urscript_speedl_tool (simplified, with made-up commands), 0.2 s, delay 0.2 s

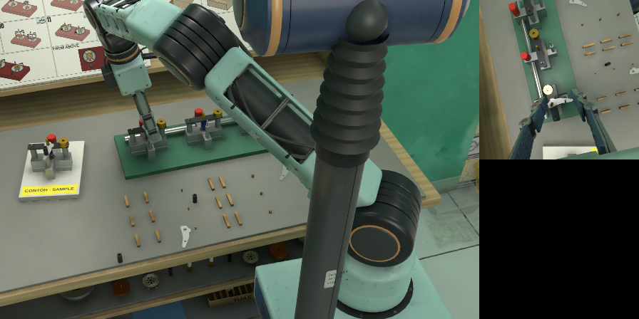R -166 875 1090, 20 98 6, 32 0 -95, 56. Camera 979, 2 66 75, 100 -2 0

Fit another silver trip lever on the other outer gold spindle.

speedl(in_tool([0.006, 0.000, -0.033, 0.00, 0.00, 0.00]), a=5)
rq_move(127)
